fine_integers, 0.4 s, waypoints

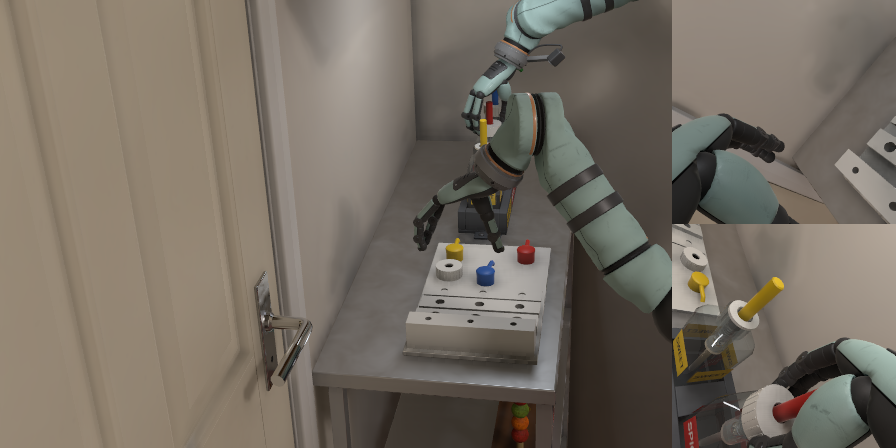R 596 -234 150, 0 -1 -100, 69 73 -1, 36, tips 12 15 104, 20 64 105, 6 64 105. L 490 292 190, 0 1 -100, -100 -9 0, 81, tips 13 10 103, 18 -89 104, 3 -89 105. Base. Camera 121 1466 828, 38 -81 -44, -92 -39 -7
59645,-23373,14973,11597,29185,-161,3589,1232,1546,10435,1994,6375,10542,554,6413,10536,49041,29218,19042,-23142,21221,106,8060,1278,1030,10333,1779,-8898,10428,344,-8947,10526,0,0,0

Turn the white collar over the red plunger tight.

59464,-23322,14889,20910,23492,-141,2017,1432,3046,10135,1894,5475,10342,455,5501,10321,49027,29225,19044,-23141,21217,117,8060,1278,1030,10333,1779,-8898,10428,344,-8947,10526,2,1,2
